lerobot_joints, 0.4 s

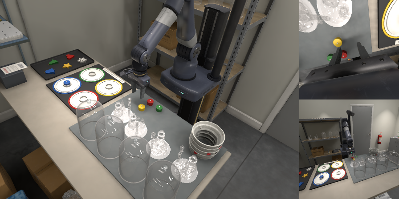R joints 1 29 103 -1 48 -1, 439 -12 85, 0 -1 -100, 0 -100 1, 50. Torso joints 518. Base. Camera 1031 569 763, -58 -49 -65, -69 72 8
{"j1.pos": 1.5, "j2.pos": 28.9, "j3.pos": 103.4, "j4.pos": -1.0, "j5.pos": 47.5, "j6.pos": -0.9, "grip.pos": 45, "t1.pos": 518.3, "forward.pos": 0.0, "left.pos": 0.0, "turn_left.pos": 0.0}

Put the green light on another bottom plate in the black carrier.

{"j1.pos": -14.1, "j2.pos": 26.8, "j3.pos": 111.5, "j4.pos": -0.3, "j5.pos": 41.3, "j6.pos": 14.2, "grip.pos": 45, "t1.pos": 518.2, "forward.pos": 0.2, "left.pos": -0.1, "turn_left.pos": 0.0}
